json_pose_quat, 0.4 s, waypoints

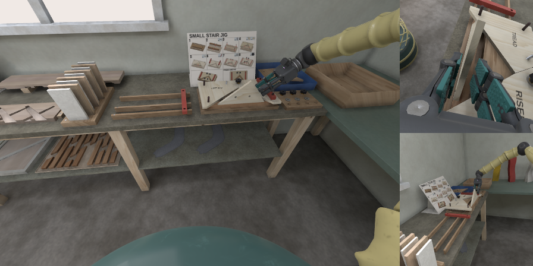R 812 -332 105, -7 77 -64, 100 8 -1, 26. Base. Head -2 45. Camera 132 -4 494, 71 -3 -71, -4 -100 0
{"arm": {"position": [0.812, -0.332, 0.105], "rotation": [0.316, -0.616, -0.663, -0.284], "gripper": 0.026}, "base": [0.000, 0.000, 0.000], "head": [-0.041, 0.784]}

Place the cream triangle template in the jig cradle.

{"arm": {"position": [0.811, -0.312, 0.088], "rotation": [0.316, -0.617, -0.663, -0.284], "gripper": 0.024}}
